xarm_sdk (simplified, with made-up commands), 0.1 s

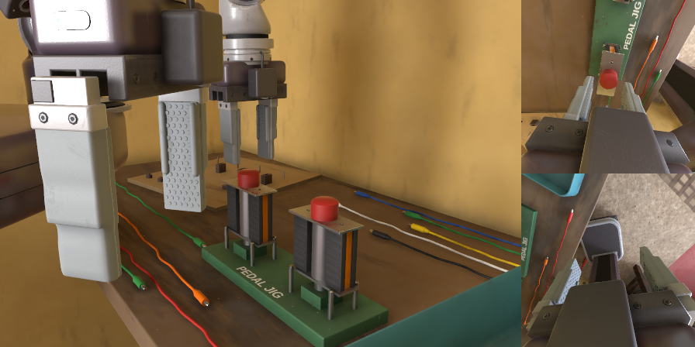R 331 -113 211, 0 0 -100, 0 -100 0, 94. L 274 258 171, 0 0 -100, -64 -77 0, 45. Base. Camera 470 -338 304, -28 93 -25, 96 29 -1
right.set_servo_cartesian([331.4, -112.9, 210.7, 179.9, 0.1, 0.0])
right.set_gripper_position(850)
left.set_servo_cartesian([274.4, 258.2, 170.6, -179.9, -0.2, -39.5])
left.set_gripper_position(407)
base.move(0.0, 0.0, 0.0)

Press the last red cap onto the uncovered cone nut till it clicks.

right.set_servo_cartesian([330.6, -113.2, 210.9, 180.0, 0.1, 0.0])
left.set_servo_cartesian([273.5, 257.7, 207.1, -180.0, -0.1, -39.5])
left.set_gripper_position(633)
